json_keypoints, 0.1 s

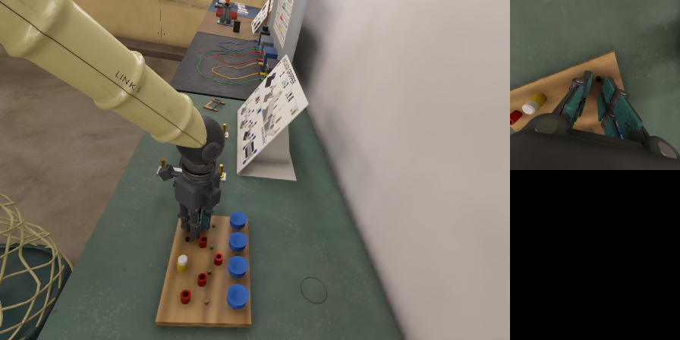R 766 -180 888, 0 -1 -100, 67 74 -1, 20. Camera 762 -584 1390, 21 75 -62, 98 -13 17
{"arm": {"points": [766.0, -179.1, 1007.7, 752.3, -194.7, 887.8, 779.5, -164.9, 887.6]}}

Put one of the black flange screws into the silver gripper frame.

{"arm": {"points": [766.1, -179.4, 1008.4, 759.2, -187.6, 888.5, 773.0, -172.5, 888.4]}}
